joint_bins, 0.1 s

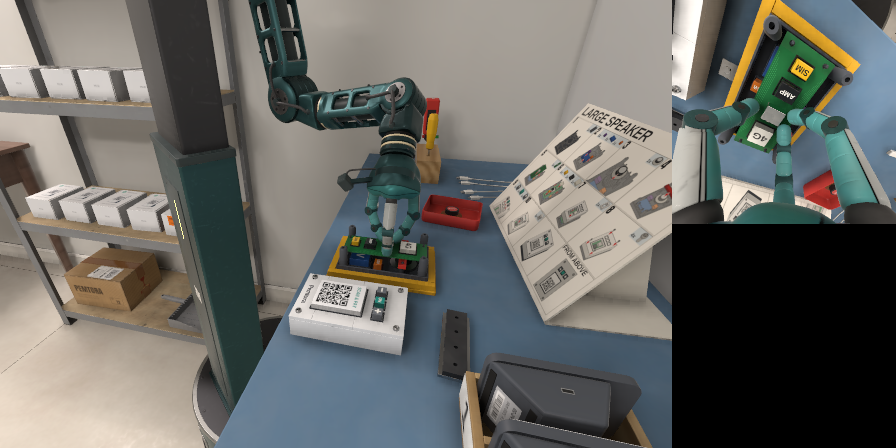R joints 73 5 96 -37 -84 -116, 119 -360 909, -1 0 -100, 76 65 0, 29, tips 0 -42 152, 12 7 152, -11 6 152. Torso joints 825. Base. Camera -290 -746 1239, 52 71 -48, 81 -59 0

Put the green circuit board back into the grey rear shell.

128 128 128 128 128 128 50 128 128 128 126 128 128 129 128 128 128 128 128 128
